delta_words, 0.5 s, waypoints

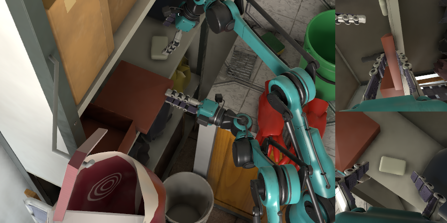R -1 1317 1048, -50 87 1, 2 0 100, 116. L 22 1374 842, -90 2 44, 1 100 -1, 30. Camera 1393, 1 87 50, 100 -1 0

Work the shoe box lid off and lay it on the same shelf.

R left 12 down 38 away 7 L right 2 tipaway 0 open 15
